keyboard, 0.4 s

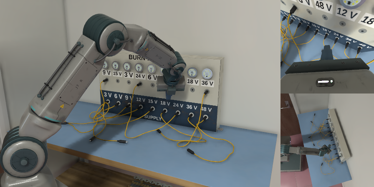R 115 372 1176, -3 77 64, 100 1 4, 0. Base. Camera 545, -1 29 96, 100 2 0

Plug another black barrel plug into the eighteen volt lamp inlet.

> a11 f11 s4 q3 z26
